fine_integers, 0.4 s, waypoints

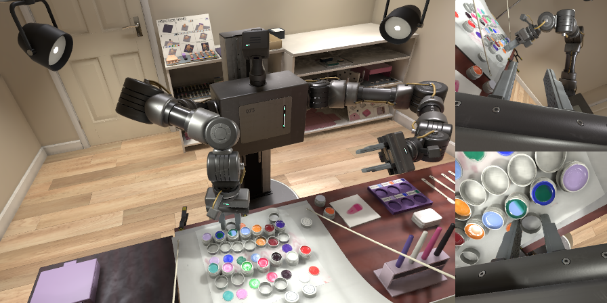R 518 -260 17, 0 0 -100, -39 -92 0, 31. L 538 124 151, -3 -100 0, -71 3 71, 41. Base. Camera 1029 -355 623, -81 17 -57, 26 96 -8
51794,-25963,1673,30778,-6211,22,3054,53804,12384,15085,14670,-6361,5884,4099,0,0,0

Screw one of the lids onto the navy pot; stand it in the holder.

51811,-25958,2562,30775,-6217,24,2707,53709,9969,15060,14669,-6358,5882,4099,1,1,3
